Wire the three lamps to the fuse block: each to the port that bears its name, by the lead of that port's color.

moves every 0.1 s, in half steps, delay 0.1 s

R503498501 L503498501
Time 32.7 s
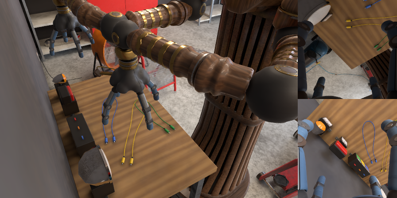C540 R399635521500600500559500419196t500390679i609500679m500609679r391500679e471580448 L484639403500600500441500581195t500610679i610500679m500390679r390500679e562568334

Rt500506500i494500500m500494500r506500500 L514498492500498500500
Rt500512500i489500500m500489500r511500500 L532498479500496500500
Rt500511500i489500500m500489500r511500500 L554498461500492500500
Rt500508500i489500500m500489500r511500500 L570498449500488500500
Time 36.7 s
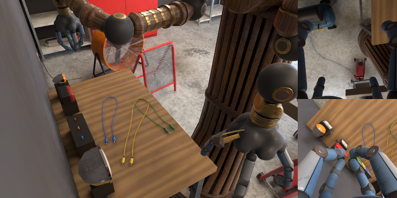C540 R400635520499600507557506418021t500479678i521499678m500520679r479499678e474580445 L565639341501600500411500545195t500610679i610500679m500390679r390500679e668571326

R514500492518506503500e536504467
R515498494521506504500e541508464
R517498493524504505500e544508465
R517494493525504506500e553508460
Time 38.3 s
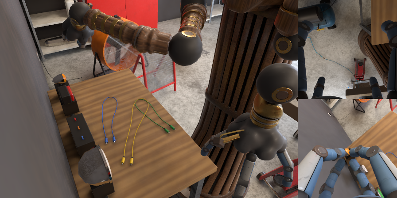C540 R412615507462560570532580449021t500479678i521499678m500520679r479499678e529585415 L565639341501600500411500545195t500610679i610500679m500390679r390500679e668572325

R512450461521486525500e586514489
R512452458520484526500e580514494
R513452455517482525500e578516498
R513454455515482521500e576514499
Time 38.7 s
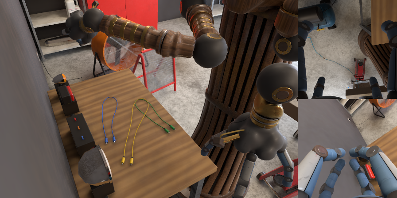C540 R414603497444541572521591465021t500479678i521499678m500520679r479499678e548586413 L565639341501600500411500545195t500610679i610500679m500390679r390500679e668572325

R515458454512482521500e569516503
R515462454509482520500e566520505
R514464457508482518500e560514507
R513468460509484516500e555510507
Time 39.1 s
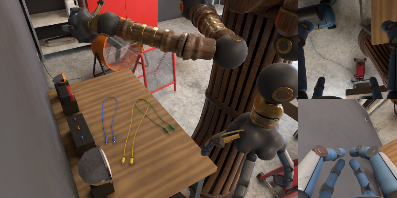C540 R417593486429525566511596475021t500479678i521499678m500520679r479499678e564587413 L565639341501600500411500545195t500610679i610500679m500390679r390500679e668572325

R514472461508484514500e549516508
R513476467505486513500e542516508
R512480472504488511500e535514507
R509482476502490508500e529510506
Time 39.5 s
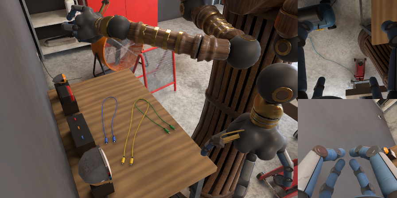C540 R419587477420515559503598480021t500479678i521499678m500520679r479499678e575589415 L565639341500600500411500545195t500610679i610500679m500390679r390500679e667572325

R509488483501492506500e522508506
R507492491502494503500e516506504
R504496495501496502500e506506503
Re503510501
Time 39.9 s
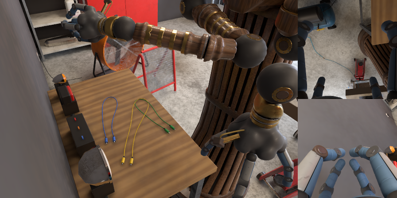C540 R421584473417511554501598482021t500479678i521499678m500520679r479499678e580589416 L565639341501600500411500545195t500610679i610500679m500390679r390500679e667571325

hold
hold
hold
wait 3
R499500505
